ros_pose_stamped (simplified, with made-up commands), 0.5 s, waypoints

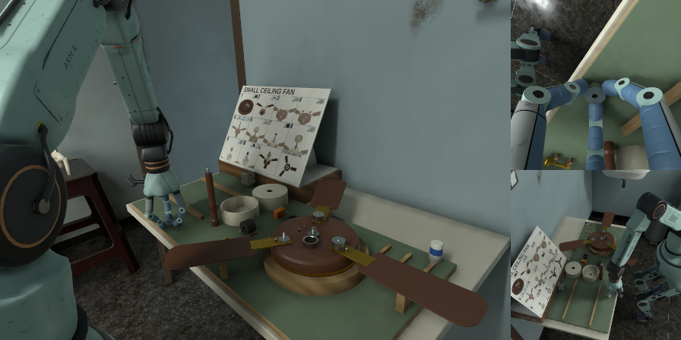R 349 278 790, 0 -1 -100, 99 -11 0, 20, tips 0 -19 146, 14 9 146, -16 9 146. Base. Camera -77 -395 1198, 72 60 -35, 62 -78 -8
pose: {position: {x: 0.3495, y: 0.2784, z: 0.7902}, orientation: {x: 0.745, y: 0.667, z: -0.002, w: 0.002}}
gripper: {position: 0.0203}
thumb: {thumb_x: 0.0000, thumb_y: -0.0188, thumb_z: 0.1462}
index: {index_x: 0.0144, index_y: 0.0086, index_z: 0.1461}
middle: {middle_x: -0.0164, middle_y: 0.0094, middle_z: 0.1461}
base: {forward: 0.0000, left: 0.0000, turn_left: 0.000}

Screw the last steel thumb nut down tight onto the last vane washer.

pose: {position: {x: 0.3425, y: 0.2161, z: 0.8474}, orientation: {x: 0.589, y: 0.808, z: -0.003, w: 0.000}}
gripper: {position: 0.0051}
thumb: {thumb_x: 0.0000, thumb_y: -0.0108, thumb_z: 0.1428}
index: {index_x: 0.0057, index_y: 0.0027, index_z: 0.1414}
middle: {middle_x: -0.0063, middle_y: 0.0038, middle_z: 0.1411}
base: {forward: 0.0001, left: 0.0002, turn_left: 0.000}
